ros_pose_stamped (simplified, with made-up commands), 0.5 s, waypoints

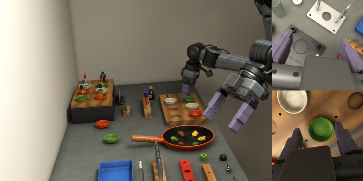R 326 -457 64, 19 -15 -97, -60 -80 0, 67. L 461 383 269, 67 22 -71, 31 -95 0, 94. Base. Camera 792 1320 673, -12 -95 -30, -99 15 -7
right_pose: {position: {x: 0.3264, y: -0.4570, z: 0.0643}, orientation: {x: 0.941, y: -0.316, z: 0.116, w: 0.039}}
right_gripper: {position: 0.0666}
left_pose: {position: {x: 0.4613, y: 0.3835, z: 0.2694}, orientation: {x: -0.913, y: -0.143, z: -0.378, w: 0.060}}
left_gripper: {position: 0.0940}
base: {forward: 0.0000, left: 0.0000, turn_left: 0.000}

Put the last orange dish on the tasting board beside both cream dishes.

right_pose: {position: {x: 0.4946, y: -0.4007, z: 0.1037}, orientation: {x: 0.950, y: -0.267, z: 0.158, w: 0.044}}
right_gripper: {position: 0.0726}
left_pose: {position: {x: 0.4617, y: 0.3833, z: 0.2696}, orientation: {x: -0.912, y: -0.143, z: -0.379, w: 0.060}}
base: {forward: -0.0001, left: 0.0000, turn_left: 0.000}
